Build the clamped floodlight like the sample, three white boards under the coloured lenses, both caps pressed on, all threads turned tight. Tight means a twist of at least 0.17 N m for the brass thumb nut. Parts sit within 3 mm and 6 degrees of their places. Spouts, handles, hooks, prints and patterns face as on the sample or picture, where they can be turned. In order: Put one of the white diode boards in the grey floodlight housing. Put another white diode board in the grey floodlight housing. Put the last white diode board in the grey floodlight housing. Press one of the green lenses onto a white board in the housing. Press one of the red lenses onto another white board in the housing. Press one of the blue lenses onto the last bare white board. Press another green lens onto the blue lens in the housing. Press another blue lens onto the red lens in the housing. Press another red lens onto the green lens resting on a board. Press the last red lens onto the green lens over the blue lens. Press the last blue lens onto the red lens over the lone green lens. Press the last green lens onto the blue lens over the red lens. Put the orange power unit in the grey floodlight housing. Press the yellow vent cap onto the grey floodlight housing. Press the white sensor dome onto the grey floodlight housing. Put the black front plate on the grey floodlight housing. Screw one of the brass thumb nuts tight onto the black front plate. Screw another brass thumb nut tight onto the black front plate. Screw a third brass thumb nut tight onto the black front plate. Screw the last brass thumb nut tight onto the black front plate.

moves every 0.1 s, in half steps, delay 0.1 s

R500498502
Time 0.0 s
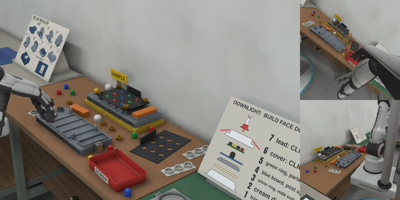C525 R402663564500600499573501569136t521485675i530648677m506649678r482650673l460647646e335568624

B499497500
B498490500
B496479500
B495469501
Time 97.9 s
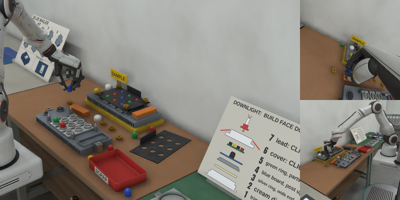C525 R412698723501600502592499539015t522547677i533583678m508584678r485561580l469559572e377580617

R517500391496528499500
R517500391496528499500
R517498391496526501500
R517498391496526501500t499509497
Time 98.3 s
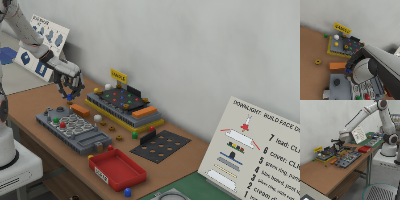C525 R416698699501600501598499519015t522547677i533583678m508584678r485561580l469559572e376573605

R517500391498526500500
R517502391498526500500
R517504391496524499500
R515508393496522499500
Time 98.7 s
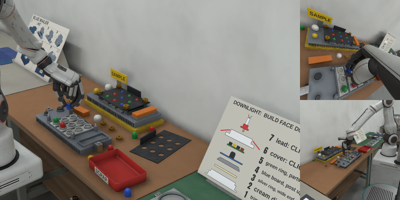C525 R419698676500600502600500499014t521547676i533583678m508584678r485561580l469559572e376568591

R516514395498522500500
R515524410498518500500
R512530431498514499500
R507528459496510499500
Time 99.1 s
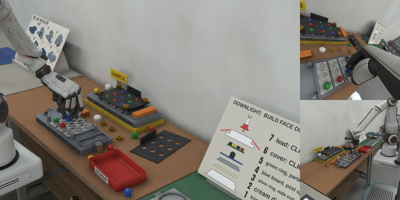C525 R422701654500600502599500484014t521547676i533583678m508584678r485561580l469559572e375566581

R502524483
R501514496
hold
R500498498500500500500
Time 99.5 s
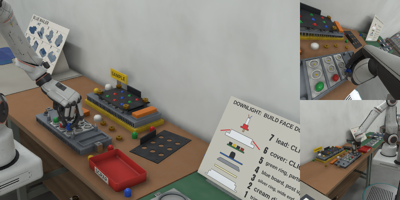C525 R423707649501600500598499480014t521547676i533583678m508584678r485561580l469559572e376567583

hold
hold
hold
R502500500
R502502501
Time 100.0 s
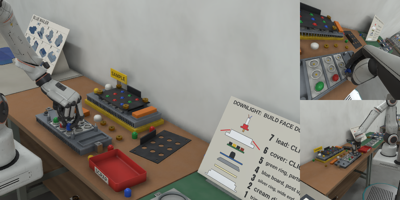C525 R423707649501600500598499480014t521547676i533583678m508584678r485561580l469559572e376567583

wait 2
R500498498
hold
R500500498
R500504498
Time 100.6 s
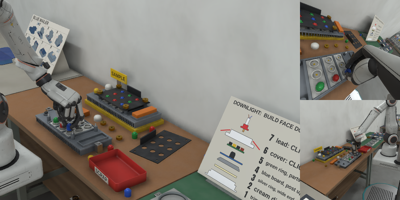C525 R423707649501600500598499480014t521547676i533583678m508584678r485561580l469559572e376567583

R500506498
R500508498
R500510500
R500512500
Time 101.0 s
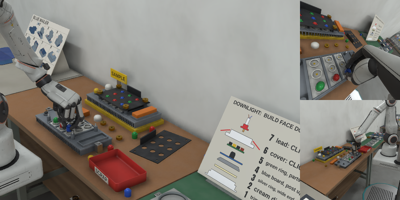C525 R423708649501600500598499480014t521547676i533583678m508584678r485561580l469559572e376567585

R501510498
R501510498
R500508498
hold
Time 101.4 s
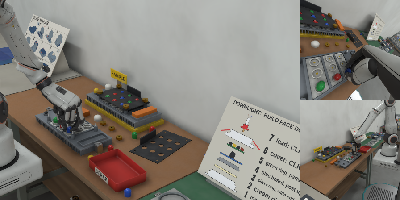C525 R423711649501600500598499480014t521547676i533583678m508584678r485561580l469559572e377567587

hold
R500504498t500505499i500498499m500497499
R500502498t500499500i500499500m500499500
Ri500501500m500501500
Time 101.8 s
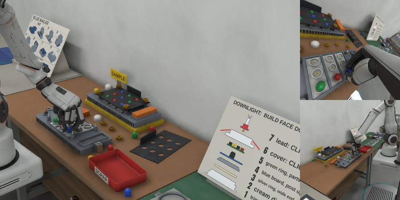C525 R423711649501600500598499480014t521547676i533582678m508584677r485561580l469559572e377567587

R500500498t500499500i500502500m500502500
R500492498t500499500i500503500m500503500
R501482498t500498499i500504500m500504500
R512464499500498500500t500497500m500503500
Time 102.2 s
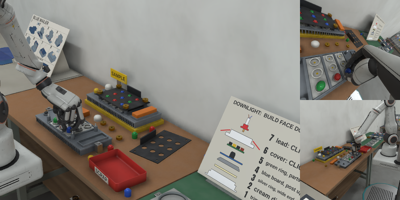C525 R423710649501600500598499480019t521545677i533584678m508586678r485561580l469559572e377567587

R530452503500494500500t500498500i500504500r500499502l500499502
R561458504500488500500t500497500i500506500m500504500r500500505l500499505
R588474505500482500500r500498505l501498505
R600486506500478500500r500498509l502498508
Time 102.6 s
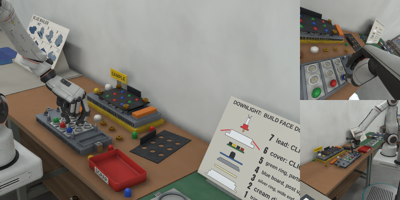C525 R430702650500600500599499485026t521542676i533589678m508589677r485560582l468558575e376566579

R603490508501478498500l501498506
R605494507501476498500r500499506l500500504
R605498507501474498500r500500503l500500502
R602502506501476496500l501500502
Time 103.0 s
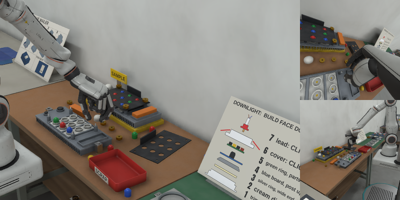C525 R452700652499600500600501503030t521541676i533592678m508592677r486558591l469556582e381567581

R602504506501476496500r500499502
R602510506501478498500l501499501
R598516507501480498500
R580526505501484496500
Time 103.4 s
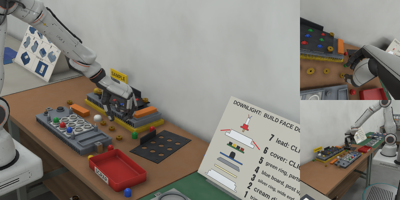C525 R475701654499600499598501521030t521540676i533592678m508592677r486557594l470556584e390569587

R558532502503488495500
R531528501503492497500
R510520500501496498500
R500510500
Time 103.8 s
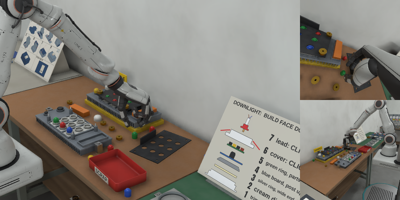C525 R488708655499600500595501531030t521540676i533593678m508592677r486557594l470555584e401573592

hold
hold
hold
hold
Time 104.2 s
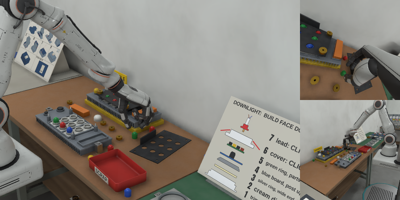C525 R488709655500600500595500531030t521540676i533592678m508592677r486557594l470555584e402573593

hold
R500510500
R500522500
R498532499
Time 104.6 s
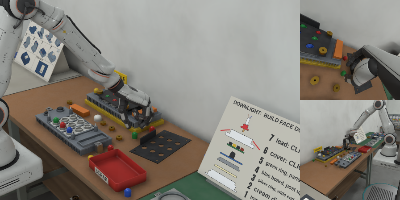C525 R488710655500600500595500531030t521540676i533593678m508592677r486557594l470555584e402574593

R498532499
R498526500
R498520500t501501500i500498500m501498500
R500512498t501504500i500496500m501496500
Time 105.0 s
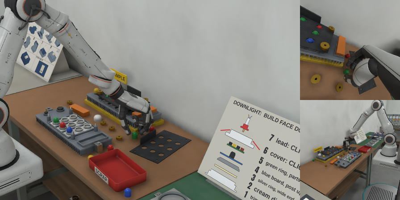C525 R488717655500600500595500531030t521540676i533593678m508592677r486557594l470555584e406576596

R500506498i500496500
R500500498i500496500m500496500
Rt500503500i500496500m500496500
Ri500496500m500496500
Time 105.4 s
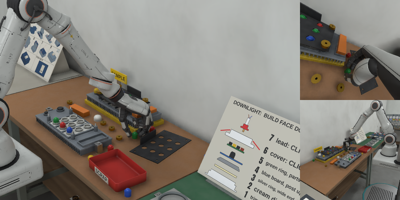C525 R488719655500600500595500531022t522544676i533588678m509588677r486557594l470555584e407577597

Rt500503500i500495500m500496500
Rt500499500i500495500m500496500
Ri500499500m499500500
Rt500504499m500500499r500500499l500500499
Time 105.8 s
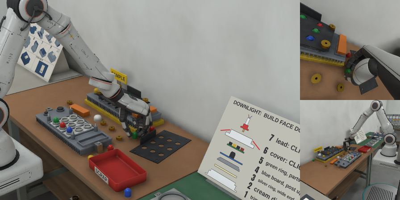C525 R488719655500600500595500531017t522545676i534584678m509584678r486557594l470555584e407577597

Rt501510498i499499499m500498499r500500496l501501497
Rt501511497i499497498m500496498l501501496
Rt501508498i499495498r500500496
Rt500508498m499495498r500500496l501501496
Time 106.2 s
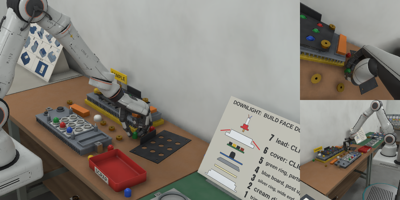C525 R488719655500600500595500531015t522547676i533585678m509584677r486557591l470556582e407577597

Rr500501496
Rm500496499r500501496l501501497
R498498499r500501496l500501497
hold
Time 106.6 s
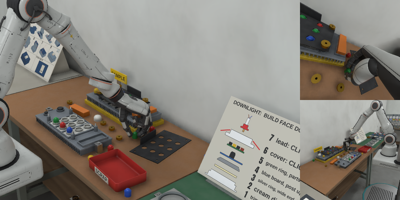C525 R488719655500600500595500531015t522547676i533584678m508583677r486558586l470557578e407577597

Rr500501496l500501497
hold
Rr500501497l500501497
R500492498r499502498
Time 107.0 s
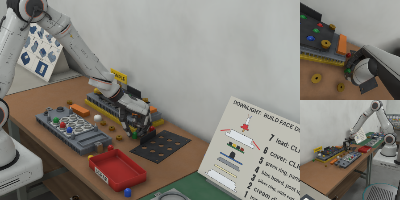C525 R488719655500600500595500531015t522547676i533584678m509583677r486558582l470558574e407577597

R498482499
R493462498500504500500
R483442498500510500500r500502499
R461430499500516500500
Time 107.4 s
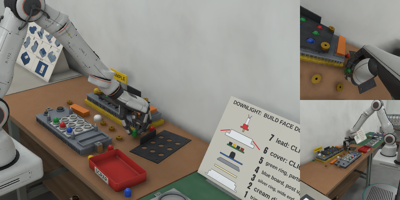C525 R487715655500600500595500530015t522547676i533584678m509583677r486560580l469559572e404575595

R430436501500520500500
R405446500498524500500
R393464499499526502500
R387480501499526502500
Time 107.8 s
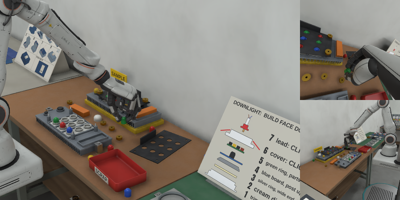C525 R474701655502600500599498516015t522547676i533584678m509583677r486561579l469559572e390569588

R385490499499528502500
R386498499499526504500
R387504501499524504500
R399516500497522505500
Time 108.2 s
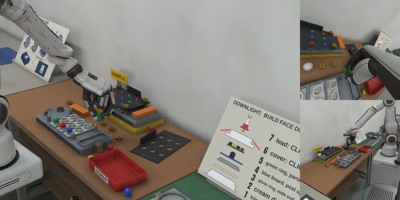C525 R450698656502600501600498495015t522547676i533584678m509583677r486561579l469559572e380567583

R418532500497518505500
R446538499499514504500
R477534497
R495522497
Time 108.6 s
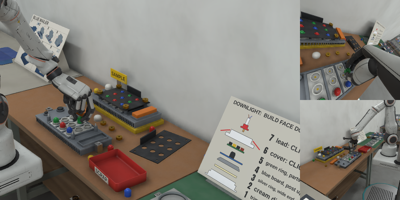C525 R432703656502600500598498481015t522547676i533584678m509583677r486561579l469559572e378567587

R500510498500502502500
hold
hold
hold
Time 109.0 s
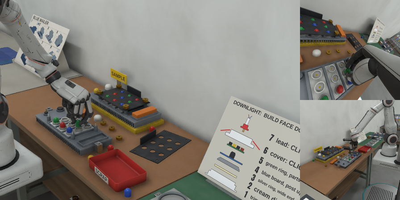C525 R431707656501600500598499479015t522547676i533584678m509583677r486561579l469559572e379568589

R501500496
R499504494
R499506496
R500508498
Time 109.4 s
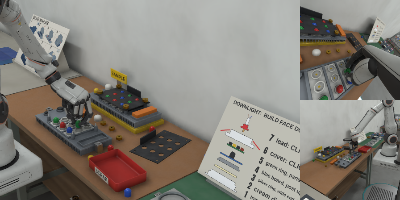C525 R431707655501600500598499479015t522547676i533584678m509583677r486561579l469559572e379568589

R501508498
R501508496
R500508498
R500508498t501508498m500495498
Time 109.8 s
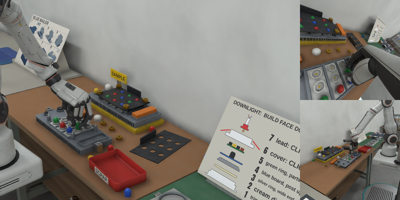C525 R431709655501600500598499479015t522547676i533584678m509583677r486561579l469559572e379568591

R500506498
R500508498
hold
hold
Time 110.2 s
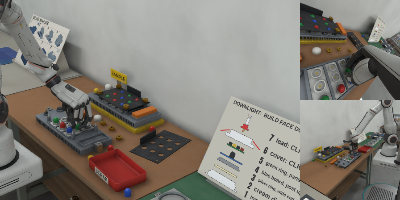C525 R431711655501600500598499479015t522547676i533584678m509583677r486561579l469559572e380569592

Rt500506499i500497500m499497499
Rt500502500i500499500m500499500
R500500498t500499500i500501500m500501500
R501498498
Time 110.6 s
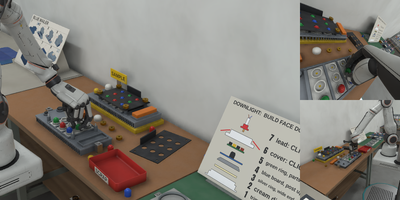C525 R431711655501600500598499479016t522546677i534584678m509583677r486561579l469559572e380569593

R501490498t500499500i500502500m500503500
R501478496t500498500i500503500m500503500
R506462484500508500500t500497500i500504500m500504500
R517454469500518500500t500498500r500499502l500499502
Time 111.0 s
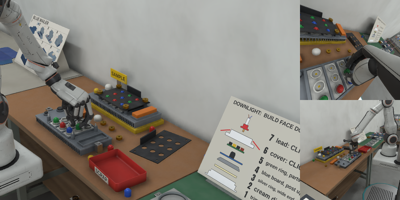C525 R431708655501600500598499479021t522544676i534587678m509586677r486561579l469559572e379568590

R529462450500528500500t500497500i500504500m500505500r500496505l500498505
R537478433498534500500i500503500m500504501r500497509
R540488427498536500500r500500506l501498507
R538492429500538500500r500499504l501500505
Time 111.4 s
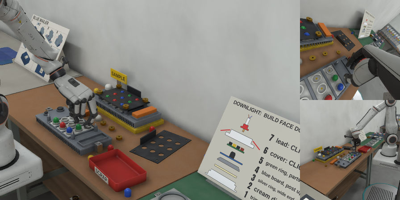C525 R438701643500600500591500458029t522541676i534591678m509591678r486558586l469557577e378567583

R537496431500540500500i500501500m500501500r500500503l500500504
R537498433498540499500r500500503l501500502
R536498438498538499500r500500503l500500502
R534498438498538499500r500500503l501500502
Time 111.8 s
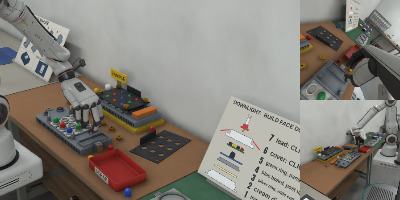C525 R446700628500600501575500433030t522541676i534592678m509592678r486558590l469556582e380566580

R532500439498538499500l500499502
R533500441498540499500r500499502l501499501
R533500442498538500500l501499501
R533500442498538500500
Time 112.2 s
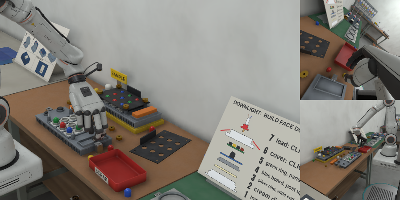C525 R453700616500600501552500415030t522541676i534592678m509592678r486557593l469556584e383567581

R533500442498538499500
R533498441498538499500
R531498443498538499500
R531500443498538499500
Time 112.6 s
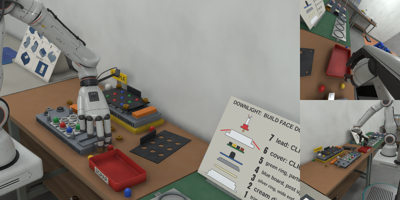C525 R460699603500600501526501403030t522541676i534592678m509592678r486557594l470555585e388568582

R531500443498538499500
R533500441498538500500
R533500441498538500500
R532500439498538499500
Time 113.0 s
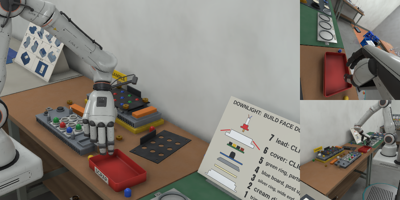C525 R467699590500600500496500400030t522541676i534592678m509592678r486557594l470555585e395569583

R533500441500536498500
R534502438500538498500
R534504436498538500500
R535506434498536500500
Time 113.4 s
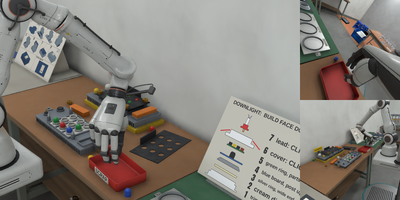C525 R475700577500600500468500405030t522541676i534592678m509592678r486557594l470555585e404572581

R537510431498536499500
R537516431500536498500
R532524439500534498500
R525532451498528499500
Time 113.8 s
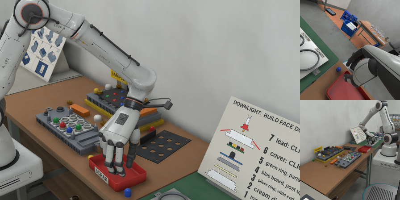C525 R483703562500600500443500418030t522541676i534592678m509592678r486557594l470555585e415577578

R514530472498516499500
R504524491500508498500
R500512498
hold
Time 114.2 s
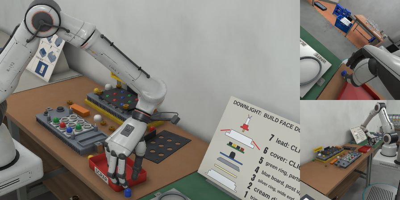C525 R486709557500600500433500426030t522541676i534592678m509592678r486557594l470555585e424581575

hold
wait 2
R498498500
hold
R497498503
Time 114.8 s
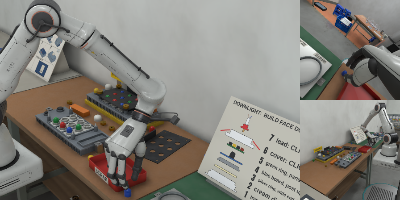C525 R486709557501600500433500425030t522541676i534592678m509592678r486557594l470555585e424581575

hold
R498498500
hold
hold
R498510499
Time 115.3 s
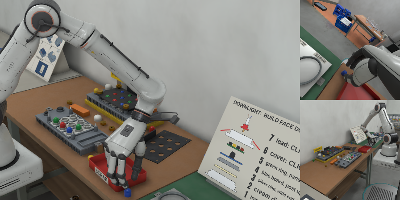C525 R486709557501600500434500425030t522541676i534592678m509592678r486557594l470555585e424581575

R498524499
R498532499
R498532500
R496528501
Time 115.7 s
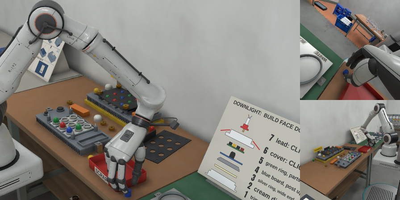C525 R485714557500600500433500425030t522541676i534592678m509592678r486557594l470555585e426583576

R498520500500500500500t500502500i500498500m500497500
R498512499t500504500i500495500m500495500
R500506498t500504500m500495500
Rt500504500i500495500m500495500
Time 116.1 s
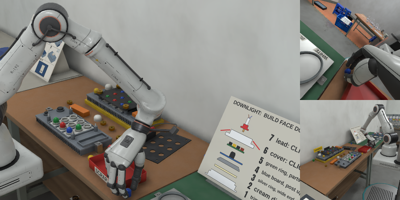C525 R485719557500600500433500425024t522543676i534589678m509589678r486557594l470555585e429585576

R498500500t500504500i500495500m500495500
Ri500495500m500495500
Rt499499500i500495500m500499500
Ri500495500
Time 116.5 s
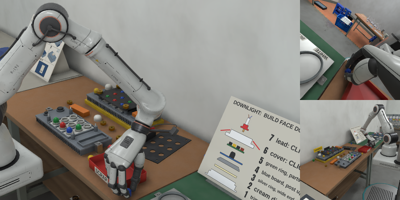C525 R485719557500600500433500425017t522546677i534583678m509585679r486557594l470555585e429585576

Ri500495500
Rt500501500i500499500m500499500
Rt501506499i499499499m500497499r500500499l500500499
Rt501508499i499499499m500496499r500500496l500500496
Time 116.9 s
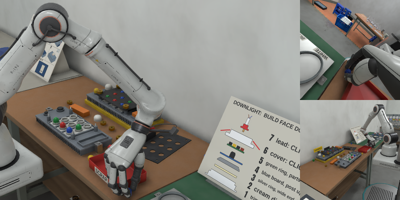C525 R485719557500600500433500425017t521544677i534580678m509585678r486557594l470555585e429585576

Rt501506499m500497499l501500496
R498498500t501507498i500497499m500497498r500500496l501501496
R498488500m499496498r500500496l501501496
R498476500500498500500r500500496
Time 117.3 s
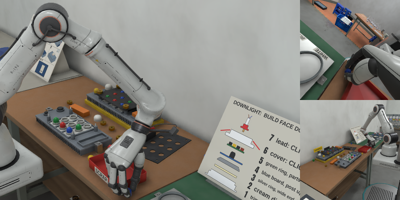C525 R485719557500600500433500425015t522546677i534581678m509584678r486557589l470556580e429585576

R494454508500492500500r500501496l500501497
R487438522500486500500i499497499r499501496l500501497
R474434545500480500500i499496499r499501496l500501497
R461442567500476500500t500508498r499501497l500501497
